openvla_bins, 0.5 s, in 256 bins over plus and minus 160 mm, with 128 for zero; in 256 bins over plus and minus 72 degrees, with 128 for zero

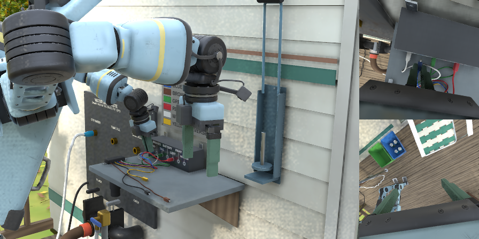R 39 81 925, -1 98 22, 36 21 -91, 110. L -118 113 1825, 21 89 40, 63 19 -75, 10. Base. Camera 568, 1 -98 -22

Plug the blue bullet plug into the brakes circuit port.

128 128 128 128 128 128 255 128 135 130 128 128 128 0 128 128 128
